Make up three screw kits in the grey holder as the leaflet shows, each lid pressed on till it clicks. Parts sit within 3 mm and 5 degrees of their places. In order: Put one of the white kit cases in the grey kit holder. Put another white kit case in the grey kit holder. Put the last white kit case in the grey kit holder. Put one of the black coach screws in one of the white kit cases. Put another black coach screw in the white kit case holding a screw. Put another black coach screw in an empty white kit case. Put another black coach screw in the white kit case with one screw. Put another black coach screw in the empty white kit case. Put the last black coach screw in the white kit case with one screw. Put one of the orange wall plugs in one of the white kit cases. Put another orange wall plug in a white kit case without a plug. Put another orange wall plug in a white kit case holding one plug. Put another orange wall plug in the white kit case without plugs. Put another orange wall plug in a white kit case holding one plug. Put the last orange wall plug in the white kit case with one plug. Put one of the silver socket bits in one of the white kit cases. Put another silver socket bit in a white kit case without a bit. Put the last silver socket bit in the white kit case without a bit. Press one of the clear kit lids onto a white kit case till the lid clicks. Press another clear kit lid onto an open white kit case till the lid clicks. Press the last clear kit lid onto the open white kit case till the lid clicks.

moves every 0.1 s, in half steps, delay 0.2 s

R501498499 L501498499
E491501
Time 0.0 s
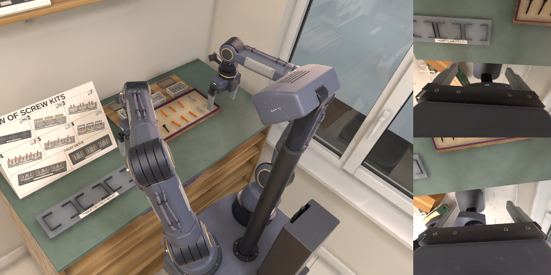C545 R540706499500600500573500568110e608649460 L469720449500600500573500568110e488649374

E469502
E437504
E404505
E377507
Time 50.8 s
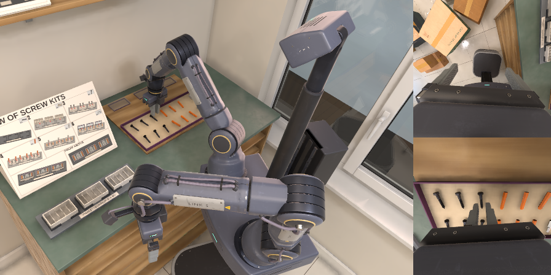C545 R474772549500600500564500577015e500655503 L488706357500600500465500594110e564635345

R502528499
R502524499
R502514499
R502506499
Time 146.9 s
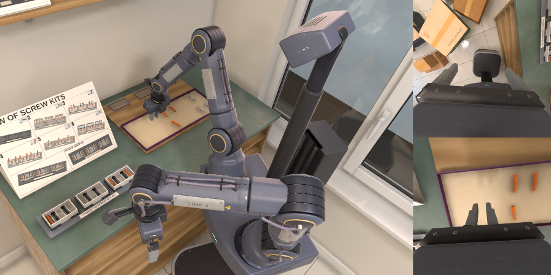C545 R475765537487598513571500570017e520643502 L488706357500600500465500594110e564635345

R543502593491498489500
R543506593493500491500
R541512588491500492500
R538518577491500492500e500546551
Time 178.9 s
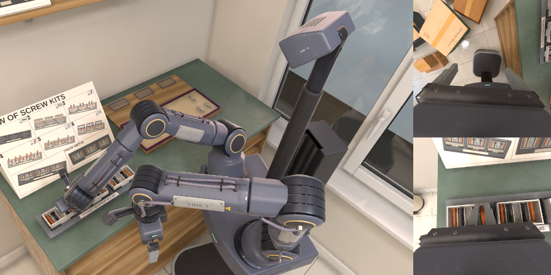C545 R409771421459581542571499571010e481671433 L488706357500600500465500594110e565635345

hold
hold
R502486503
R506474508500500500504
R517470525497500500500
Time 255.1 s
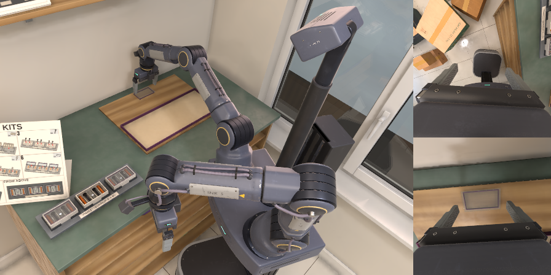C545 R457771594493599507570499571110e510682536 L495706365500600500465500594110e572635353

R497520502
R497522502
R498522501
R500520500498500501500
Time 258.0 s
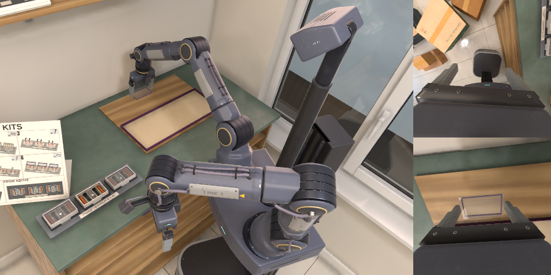C545 R454764574493599507571500571097e511667527 L495706364500600500465500594110e572635353

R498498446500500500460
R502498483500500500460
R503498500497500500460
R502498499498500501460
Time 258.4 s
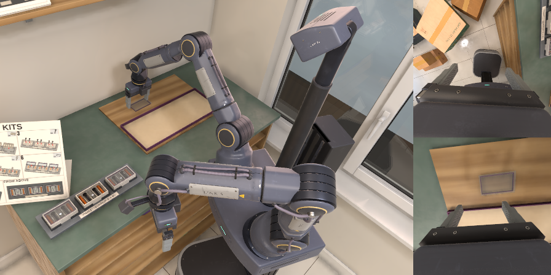C545 R453764555493599508571500570086e512659519 L495706364500600500465500594110e572635353

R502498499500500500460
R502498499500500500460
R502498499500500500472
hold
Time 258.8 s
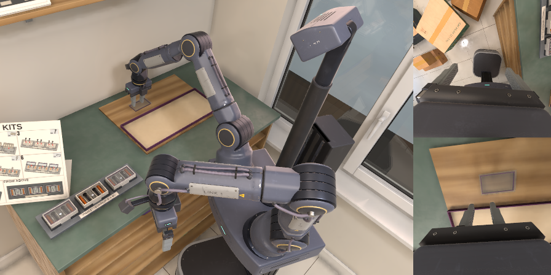C545 R453764555493600507571500570021e512659519 L495706365500600500465500594110e572635353

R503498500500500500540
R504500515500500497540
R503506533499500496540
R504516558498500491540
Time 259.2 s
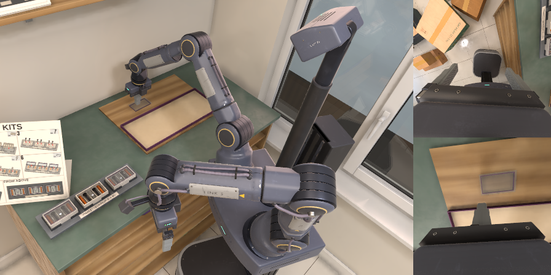C545 R453764556493600507571500570000e511660520 L495706365500600500465500594110e572635353

R506524572499500488540
R504528558500500490540
R505526532501500494540
R503514513500500497540
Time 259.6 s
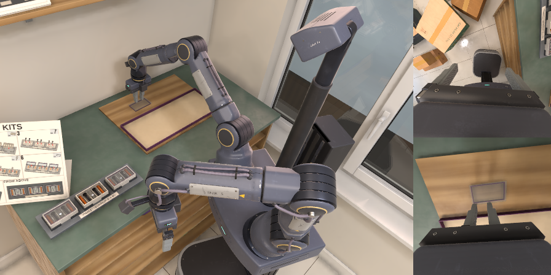C545 R453768568500600506571496570036e506670525 L495706365500600500465500594110e572635353

R502502503500500500540
R503498500501500502538
hold
hold
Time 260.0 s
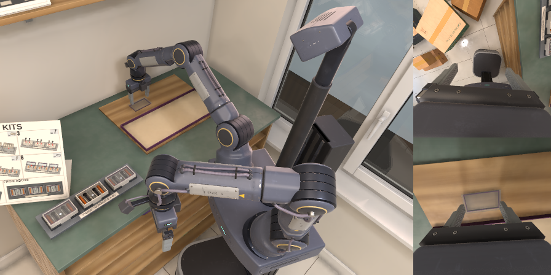C545 R453771571502600506571494570087e505673527 L495706365500600500465500594110e572635353

R503504498500500503500
R503512498499498506500
R503516498499498506500
R504520499499498506500
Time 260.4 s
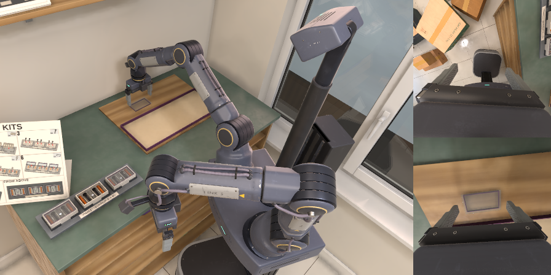C545 R453772571501600506571495570110e506672527 L495706365500600500465500594110e572635353

R503522498
R502522499
R500512500
R503502500
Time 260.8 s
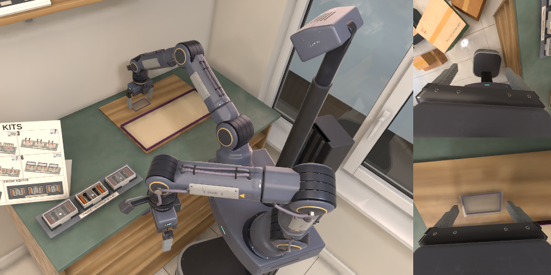C545 R453777571498600505570498571110e506675528 L495706365500600500465500594110e572635353

hold
R504498499500500500460
R502498499500500500460
R502498499500500500460
hold
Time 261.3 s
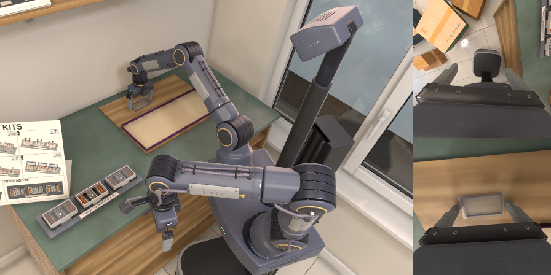C545 R453778571498600505570498571110e506675528 L495706365500600500465500594110e572635353

R503498498500500500460
R503498498500500500490
R502498499500500500490
R502498499500500500490
hold
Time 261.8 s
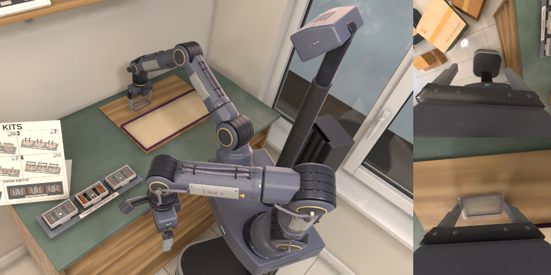C545 R453778571498600505570498571100e506675528 L495706365500600500465500594110e572635353

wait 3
R502482499
R502462496
R502442483
R502434463
R498444433
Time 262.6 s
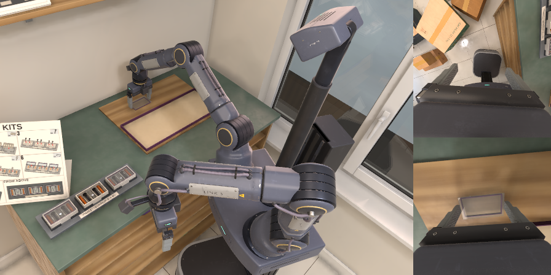C545 R453775571498600505570497571100e506673528 L495706365500600500465500594110e572635353

R497464408
R496482394499500498500
R494492385497500500500
R491498385497500500500
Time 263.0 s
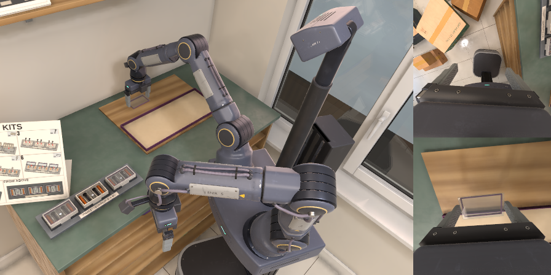C545 R453764558498600506570497571100e509662520 L495706365500600500465500594110e572635353

R488498387e497480470
R484498386
R484498386497500500500
R481498385
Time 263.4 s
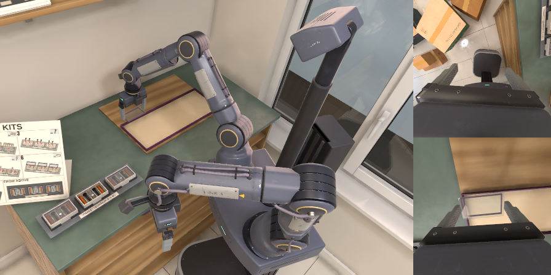C545 R450764531498600505570498571100e509654510 L495706365500600500465500594110e572635353

R478498388497500500500
R478498390
R476498389499500498500
R477498386
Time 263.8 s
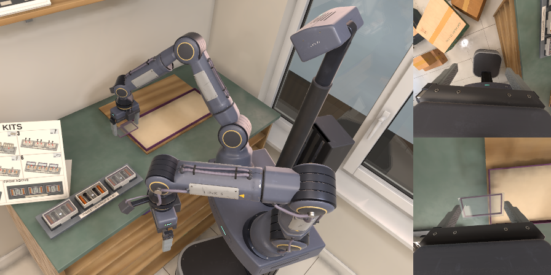C545 R446764509499600503570499571100e506653504 L495706365500600500465500594110e572635353

R476498389497500500500
R475498387
R475498390
R476498389e467518455
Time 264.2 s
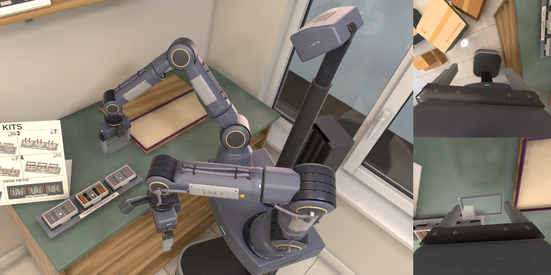C545 R441764485500600502570499571100e500654494 L495706365500600500465500594110e572635353

R478500390497500500500e469522453
R476502389e468526446
R475502387
R476506395498500501500
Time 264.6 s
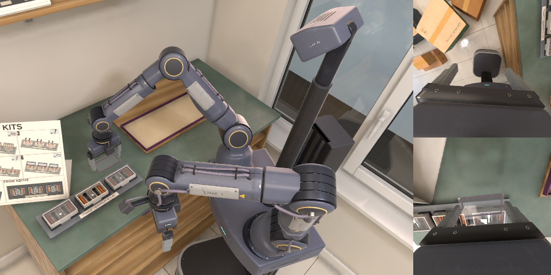C545 R435764461500600501570499571100e493657484 L495706364500600500465500594110e572635353

R480512406
R487518434497500500500
R492518461
R499512486
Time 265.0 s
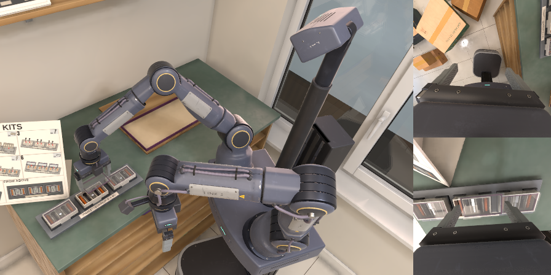C545 R430766438500600500570499571100e487664471 L495706364500600500465500594110e572635353

R502502496
hold
hold
R501498502504500502500
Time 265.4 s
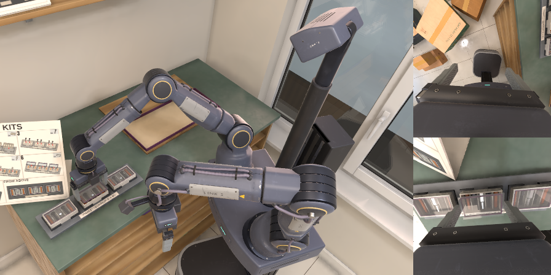C545 R429769433501600499570500571100e485667468 L495706364500600500465500594110e572635353

R500498503507502505500
R500496500509502505500
R500496500509500505500
R500496500505500503500
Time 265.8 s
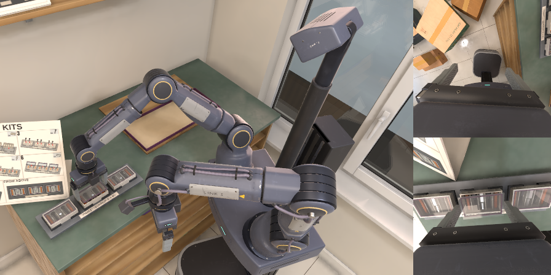C545 R429769433499600502571499571100e485666466 L495706364500600500465500594110e572635353

R501498502
hold
hold
hold
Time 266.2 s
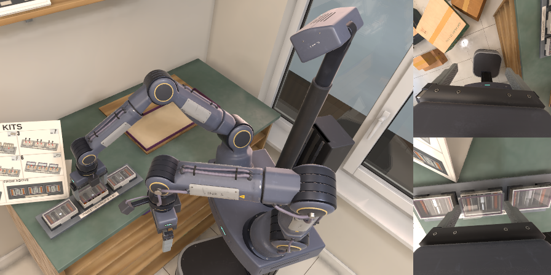C545 R428768433497600506571498571100e486666464 L495706364500600500465500594110e572635353

R503502500
R503506500
R503510500
R503510500
R503508500
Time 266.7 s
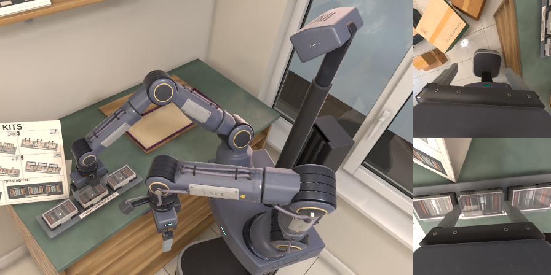C545 R428769433497600506571498571100e485666464 L495706364500600500465500594110e572635353

R503506500
hold
hold
hold
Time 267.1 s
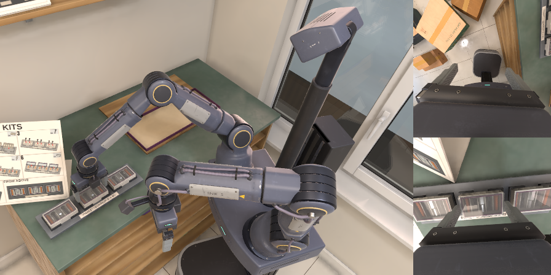C545 R428771433497600506571498570100e485667464 L495706364500600500465500594110e572635353

R503508500
R503516500
R503520500
R501528502
hold
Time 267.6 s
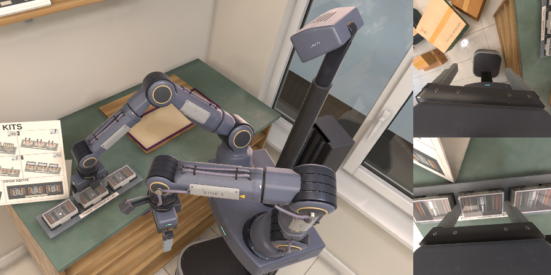C545 R428772433497600506571498571100e484667464 L496706364500600500465500594110e572635353

hold
R503514500
R503502500
R503492500
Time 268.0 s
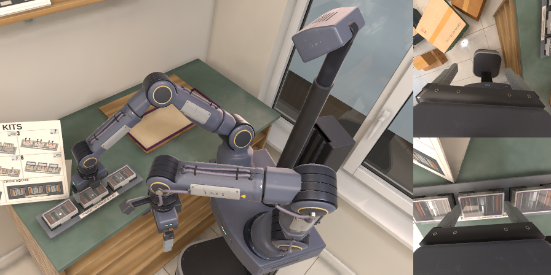C545 R428772433496600505571499571100e484668464 L496706364500600500465500594110e572635353

R503486500
R503486500
hold
hold
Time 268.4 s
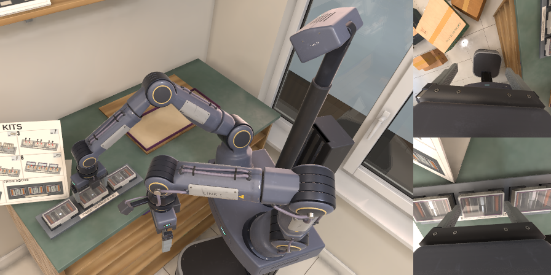C545 R428771433497600506571498571100e485667464 L495706364500600500465500594110e572635353

hold
R503502500
R501508502500500500510
hold
hold
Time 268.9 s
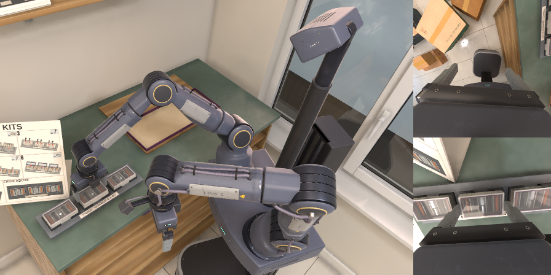C545 R428771433497600506571498571100e485667464 L495706364500600500465500594110e572635353

hold
R502498499
hold
R503498500
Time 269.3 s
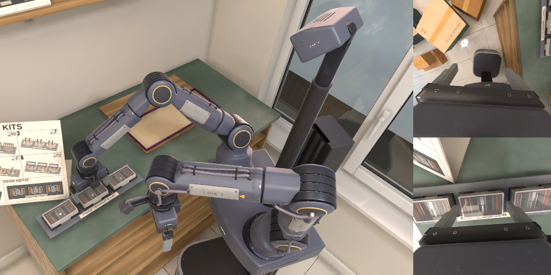C545 R428772433497600506571498571110e485667464 L495706364500600500465500594110e572635353

R503488500
R503474500
R508454494
R513438487
R521434478
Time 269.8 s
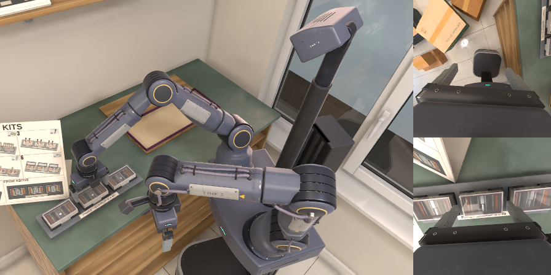C545 R428769433497600506571498570110e485666464 L495706364500600500465500594110e572635353

R529442472e522470503
R526458477500500500500
R514474486
R509488493
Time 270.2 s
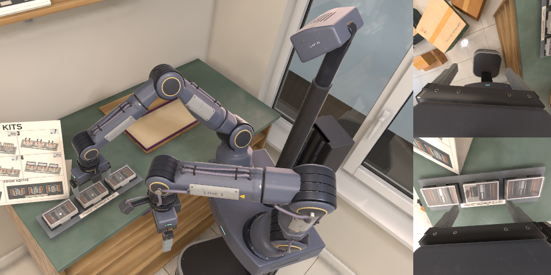C545 R432756429497600506571498571110e491659464 L496706364500600500465500594110e572635353

hold
hold
hold
R498496504499498506460
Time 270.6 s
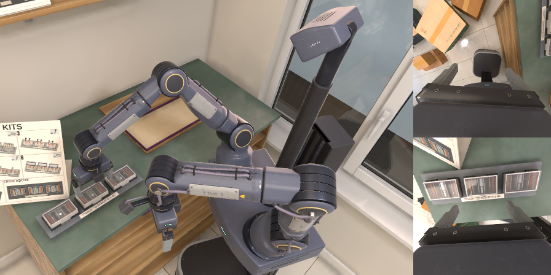C545 R434753427497600506571498571110e492657464 L495706364500600500465500594110e572635353

R493494511499496511460
R488492520499494518460
R481490528499490524460
R477488529497488528460
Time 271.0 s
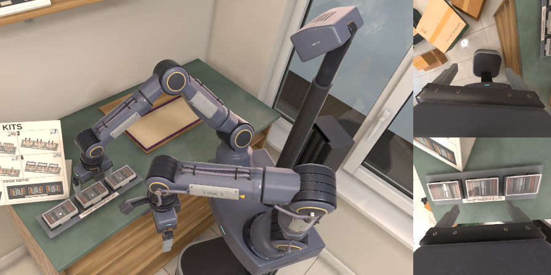C545 R433753428491599505569503572100e493656465 L495706364500600500465500594110e572635353

R475488530496488531472
R475488530496486531500
R478486530498484530500
R478486530497484528500
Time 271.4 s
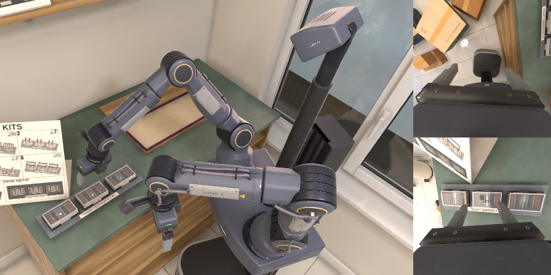C545 R427750434470595501560518578066e498651469 L495706364500600500465500594110e572635353

R478486527495484529500
R478484530495484529500
R481484528495482529500
R483482526495484529500
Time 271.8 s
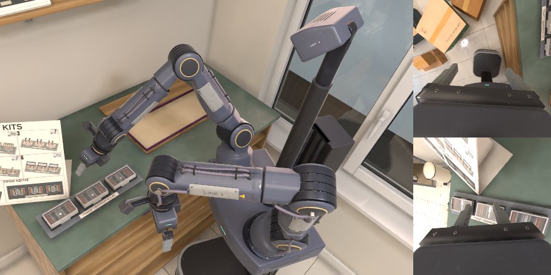C545 R422748441450586493545532583050e503647474 L495706364500600500465500594110e572635353

R487482525495484529500
R490480523495482529500
R494476522494484528500e513498436
R494472525495484529500
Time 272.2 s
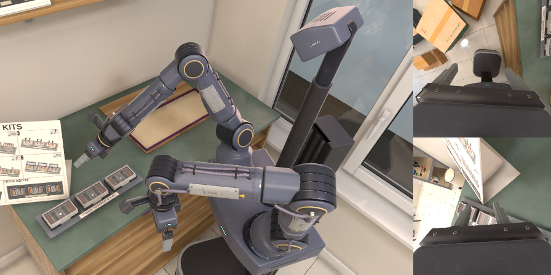C545 R418744447433572481523544587050e509643466 L495706364500600500465500594110e572635353

R494472528497486528500
R497472525497486528500
R500472523497486528500
R500472523499486528500e486508501
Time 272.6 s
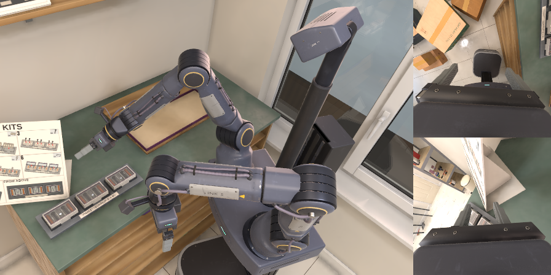C545 R417738452422556471503550586050e509643461 L495706364500600500465500594110e572635353

R499474521500486526500e482512504
R490482516498488520500
R479494512498490514500
R468502505499494508500
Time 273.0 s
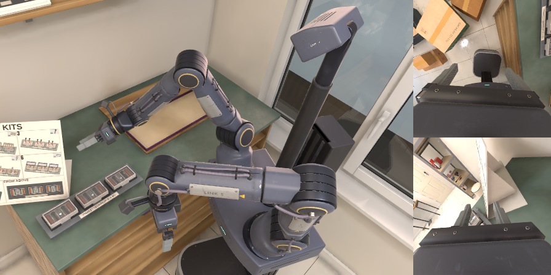C545 R416734456417542463487550586050e507644461 L495706364500600500465500594110e572635353

R463506501
R466508499
R472508499501500502500
R483504501
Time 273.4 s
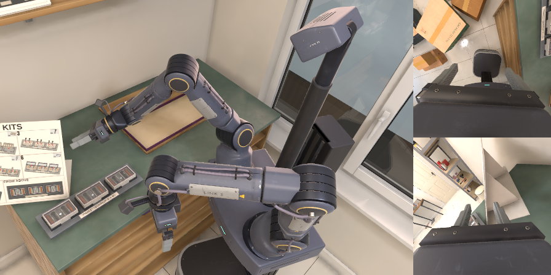C545 R408735457417537459481550585050e500650462 L495706364500600500465500594110e572635353

hold
hold
hold
R495502497500500500485
R485508494
